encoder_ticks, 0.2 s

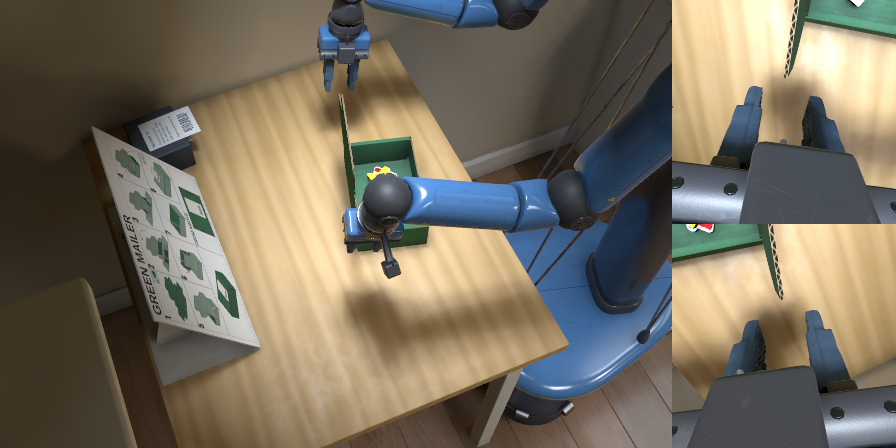R joints 3 17 93 13 -102 -91, 565 -193 172, 14 21 -97, 99 1 14, 36. L joints 2 16 94 13 -102 -89, 561 181 173, 14 -21 -97, -99 0 -14, 36. Torso joints 766. Base. Camera 646 900 1468, -3 -51 -86, -99 10 -3
2082,2246,3102,2194,883,1015,36,2066,2236,3116,2190,886,1039,36,766,0,0,2048

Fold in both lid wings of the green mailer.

2082,2246,3101,2194,883,1015,36,2066,2235,3117,2190,887,1041,36,766,0,0,2048
